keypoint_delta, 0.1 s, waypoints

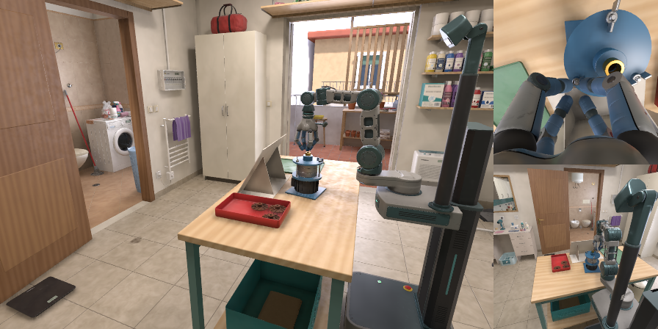R 319 354 1452, 0 100 0, -99 0 -12, 21, tips 0 -19 157, 21 0 157, 0 21 157, -20 0 157. Base. Camera 585, 0 29 96, 100 1 0

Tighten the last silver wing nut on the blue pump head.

R501505498497500520502500480t500499501i500500501m500500501r499500501 B500500500
